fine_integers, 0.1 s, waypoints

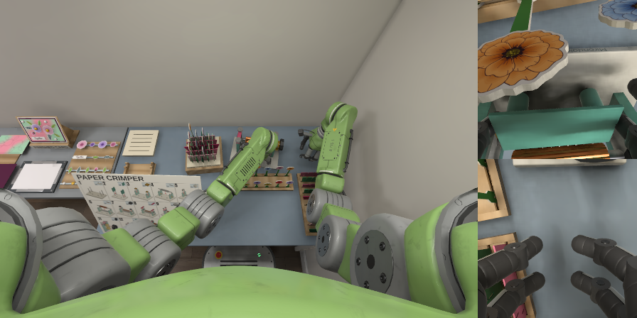R 526 -295 103, 3 15 -99, 99 -16 0, 24, tips 18 -20 147, 18 20 146, -18 20 146, -18 -20 146. L 534 -73 59, 30 4 -95, 18 98 10, 121, tips 19 69 146, 18 -69 146, -18 -56 146, -18 61 147. Base. Head 0 62. Camera 98 -2 850, 47 0 -88, 0 -100 0
52629,-29463,10292,-23121,-19739,-1790,2411,1846,-1980,14673,1842,2030,14637,-1842,1995,14646,-1842,-1988,14642,53367,-7320,5879,2759,28288,1064,12109,1894,6855,14616,1842,-6854,14622,-1842,-5616,14627,-1842,6124,14672,0,0,0,-4,10813

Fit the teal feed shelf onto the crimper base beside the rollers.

52614,-29436,10307,-23068,-19715,-1802,2488,1886,-2012,14679,1842,2041,14633,-1842,2027,14655,-1842,-2021,14651,53367,-7320,5079,2759,28282,1064,12130,1889,6861,14613,1842,-6886,14613,-1842,-4317,14731,-1842,4419,14856,-11,15,0,28,10787
